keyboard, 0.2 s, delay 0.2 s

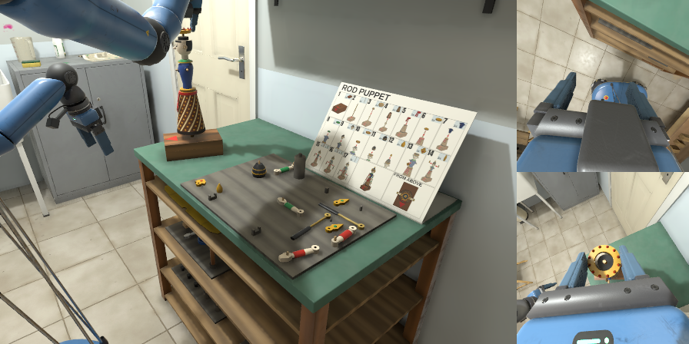R -241 89 1188, -26 74 62, 92 0 39, 58. L -487 412 987, 16 97 19, 77 0 -63, 94. Base. Camera 520, 0 45 89, 100 0 0

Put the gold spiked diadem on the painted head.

R> d1 f5 k1 x10
